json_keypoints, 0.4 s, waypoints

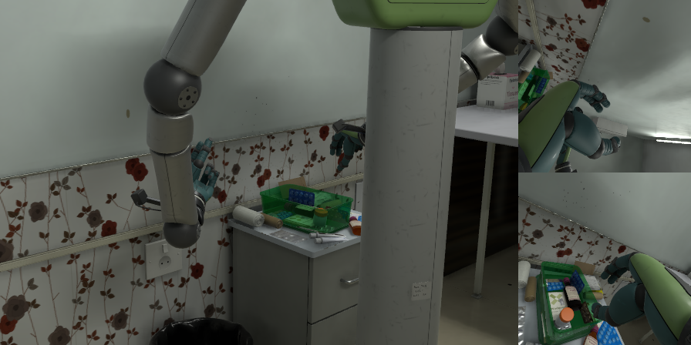R 522 -99 204, 48 13 -87, 88 -9 47, 43, tips 15 25 124, 21 83 125, 4 83 125, -10 43 56, -22 42 51. L 383 275 291, 31 -48 82, -93 3 36, 50, tips 15 -14 124, 24 -80 126, 6 -79 125, -10 -41 66, -21 -39 59. Camera -1028 581 607, 93 -28 -25, -29 -96 1
{"right": {"points": [464.7, -114.7, 308.5, 494.6, -96.6, 189.5, 549.8, -102.1, 219.1], "thumb": [15.3, 24.9, 124.3], "index": [21.3, 82.6, 125.1], "middle": [4.2, 82.9, 125.4], "ring": [-9.7, 42.8, 55.8], "little": [-21.6, 41.8, 50.6]}, "left": {"points": [346.6, 333.6, 193.0, 350.7, 276.4, 304.1, 416.1, 274.6, 278.6], "thumb": [15.5, -14.3, 124.5], "index": [23.9, -79.8, 125.7], "middle": [6.4, -79.3, 125.3], "ring": [-9.6, -40.5, 66.0], "little": [-21.0, -39.2, 59.3]}}

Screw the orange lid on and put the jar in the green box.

{"done": true}
